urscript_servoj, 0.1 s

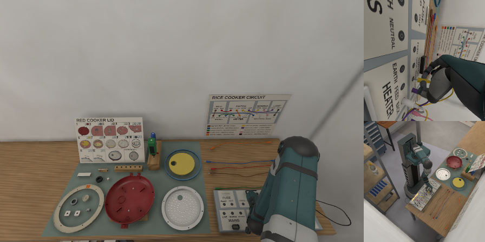R joints 22 71 131 -81 -64, 443 -183 53, 31 -71 -64, 92 40 0, 1, tips 16 34 107, 20 55 110, 6 46 62. Torso joints 780. Base. Camera 24 182 940, 74 8 -66, 10 -99 0
servoj([0.3901, 1.2334, 2.2849, -1.4155, -1.1099])
rq_move(253)
set_thumb([0.016, 0.034, 0.107])
set_index([0.020, 0.055, 0.110])
set_middle([0.006, 0.046, 0.062])
set_torso([0.780])
set_base([0.000, 0.000, 0.0000])

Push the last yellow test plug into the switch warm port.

servoj([0.3877, 1.2356, 2.2906, -1.4227, -1.1086])
rq_move(255)
set_thumb([0.017, 0.046, 0.101])
set_index([0.021, 0.042, 0.101])
set_base([0.000, 0.000, -0.0002])
